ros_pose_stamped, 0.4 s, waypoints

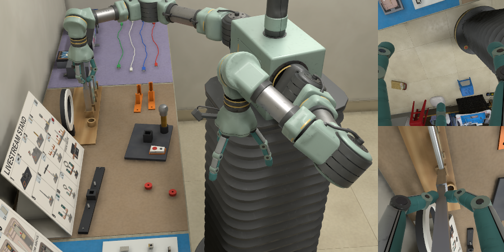R 536 -510 979, 1 0 -100, -50 86 -1, 9, tips 0 -13 145, 12 8 145, -9 5 143. L 303 349 1189, 0 0 -100, 0 -100 0, 142, tips 0 82 147, 71 -41 147, -71 -41 147. Base. Camera 715 1197 1959, -27 -76 -59, -94 34 -1
right_pose: {position: {x: 0.5359, y: -0.5104, z: 0.9788}, orientation: {x: -0.260, y: 0.966, z: -0.001, w: 0.007}}
right_gripper: {position: 0.0087}
right_thumb: {thumb_x: 0.0000, thumb_y: -0.0126, thumb_z: 0.1451}
right_index: {index_x: 0.0119, index_y: 0.0076, index_z: 0.1449}
right_middle: {middle_x: -0.0087, middle_y: 0.0055, middle_z: 0.1434}
left_pose: {position: {x: 0.3033, y: 0.3491, z: 1.1888}, orientation: {x: 1.000, y: 0.001, z: -0.001, w: 0.001}}
left_gripper: {position: 0.1421}
left_thumb: {thumb_x: 0.0000, thumb_y: 0.0820, thumb_z: 0.1466}
left_index: {index_x: 0.0711, index_y: -0.0410, index_z: 0.1465}
left_middle: {middle_x: -0.0711, middle_y: -0.0410, middle_z: 0.1465}
base: {forward: 0.0000, left: 0.0000, turn_left: 0.000}

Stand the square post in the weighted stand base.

right_pose: {position: {x: 0.5357, y: -0.5121, z: 0.9962}, orientation: {x: -0.258, y: 0.966, z: -0.002, w: 0.003}}
right_gripper: {position: 0.0252}
right_thumb: {thumb_x: 0.0000, thumb_y: 0.0150, thumb_z: 0.1266}
right_index: {index_x: -0.0204, index_y: -0.0123, index_z: 0.1159}
right_middle: {middle_x: 0.0202, middle_y: -0.0119, middle_z: 0.1168}
left_pose: {position: {x: 0.3038, y: 0.3484, z: 1.1889}, orientation: {x: 1.000, y: 0.001, z: -0.001, w: 0.001}}
